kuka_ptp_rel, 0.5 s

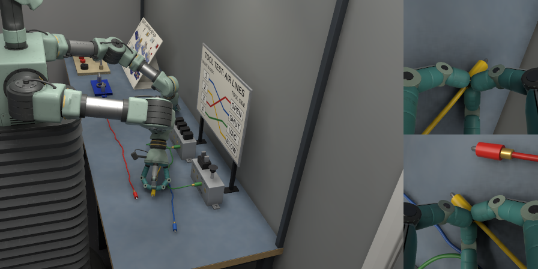R joints 87 16 -126 91 128 -113 44, 426 -225 16, -23 -60 -77, 28 72 -64, 3, tips 0 -7 128, 11 3 132, -10 3 132. L joints 80 25 -116 56 83 -86 -39, 666 386 16, 25 59 -77, 30 71 64, 5, tips 0 9 130, 10 -4 133, -11 -4 133. Torso joints 433. Base. Camera 102 -1358 974, 34 79 -52, 94 -34 9

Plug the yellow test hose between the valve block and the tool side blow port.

R: PTP_REL {A1 6.15, A2 3.34, A3 -0.71, A4 18.07, A5 -10.33, A6 -4.84, A7 -5.33}
R: GRIP(0.0)
R: SET_thumb({thumb_x 0.0, thumb_y 3.8, thumb_z -2.8})
R: SET_index({index_x -4.3, index_y -2.6, index_z -3.1})
R: SET_middle({middle_x 4.1, middle_y -3.6, middle_z -3.9})
L: PTP_REL {A1 9.01, A2 6.99, A3 -4.27, A4 32.70, A5 -4.06, A6 -8.20, A7 11.66}
L: GRIP(0.0)
L: SET_thumb({thumb_x 0.0, thumb_y -2.8, thumb_z -1.4})
L: SET_index({index_x -2.4, index_y 2.9, index_z -3.4})
L: SET_middle({middle_x 2.8, middle_y 2.4, middle_z -2.5})
